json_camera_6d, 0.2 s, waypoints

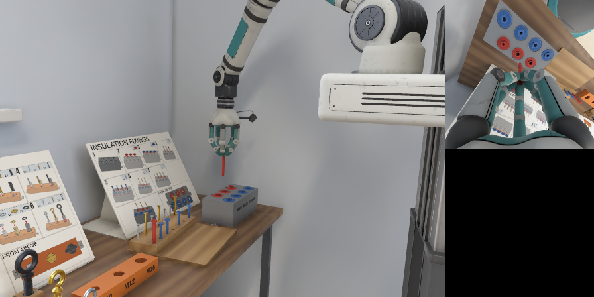R 4 10 1287, -3 99 15, -69 9 -72, 11, tips 0 -13 146, 12 -4 146, 8 11 146, -8 11 146, -12 -4 146. Base. Camera 432, 3 -99 -15
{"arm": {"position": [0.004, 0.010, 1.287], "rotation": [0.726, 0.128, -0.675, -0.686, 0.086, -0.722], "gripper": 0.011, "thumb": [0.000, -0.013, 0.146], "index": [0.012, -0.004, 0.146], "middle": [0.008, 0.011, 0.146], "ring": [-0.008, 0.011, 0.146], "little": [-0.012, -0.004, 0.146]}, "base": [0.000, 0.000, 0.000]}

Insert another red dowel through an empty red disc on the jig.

{"arm": {"position": [0.008, 0.011, 1.294], "rotation": [0.726, 0.130, -0.676, -0.687, 0.090, -0.721], "gripper": 0.000, "thumb": [0.000, -0.007, 0.143], "index": [0.000, -0.001, 0.139], "middle": [0.002, 0.003, 0.141], "ring": [-0.001, 0.001, 0.139], "little": [0.000, 0.000, 0.139]}, "base": [0.000, 0.000, 0.000]}
